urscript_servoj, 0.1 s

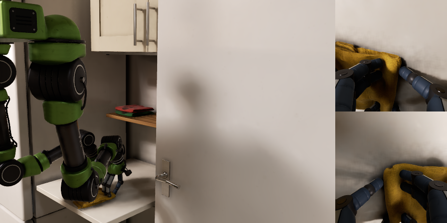R joints -35 14 90 -7 -76 -153, 487 77 881, -22 7 -97, -96 -18 20, 28, tips 0 -22 145, 12 23 147, -12 22 147. L joints -2 -3 110 -2 -79 -165, 467 189 881, -18 -14 -97, 96 18 -20, 27, tips 0 22 145, 12 -22 146, -12 -22 147. Torso joints 679. Camera -379 -1027 1492, 73 66 -17, 67 -74 2
servoj([-0.6069, 0.2518, 1.5623, -0.1220, -1.3237, -2.6708]) # right
rq_move(199) # right
set_thumb([0.000, -0.022, 0.145]) # right
set_index([0.012, 0.023, 0.147]) # right
set_middle([-0.012, 0.022, 0.147]) # right
servoj([-0.0382, -0.0458, 1.9262, -0.0288, -1.3767, -2.8736]) # left
rq_move(201) # left
set_thumb([0.000, 0.022, 0.145]) # left
set_index([0.012, -0.022, 0.146]) # left
set_middle([-0.012, -0.022, 0.147]) # left
set_torso([0.679])

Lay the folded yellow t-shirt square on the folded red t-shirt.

servoj([-0.6051, 0.2511, 1.5531, -0.1193, -1.3199, -2.6723]) # right
rq_move(197) # right
set_thumb([0.000, -0.025, 0.147]) # right
set_index([0.012, 0.022, 0.146]) # right
servoj([-0.0376, -0.0460, 1.9184, -0.0276, -1.3739, -2.8736]) # left
rq_move(195) # left
set_thumb([0.000, 0.025, 0.147]) # left
set_index([0.012, -0.022, 0.147]) # left
set_middle([-0.012, -0.021, 0.147]) # left
set_torso([0.678])
